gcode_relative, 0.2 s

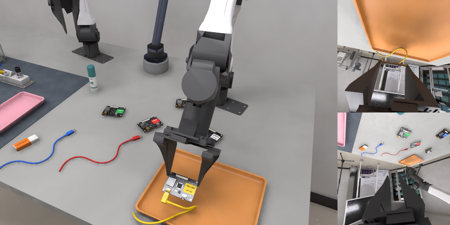R 310 -60 244, 39 62 -68, -86 50 -4, 26. L 451 415 79, 66 12 -75, -20 98 -2, 64. Camera 781 602 531, -65 -45 -61, -57 82 0

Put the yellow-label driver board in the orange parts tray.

T1 G91 G1 X-1.4 Y-0.7 Z-2.1 A0.3 B0.0 C-1.2 S25.6
T2 G91 G1 X-3.3 Y-6.7 Z-18.7 A0.0 B-0.6 C0.3 S53.8
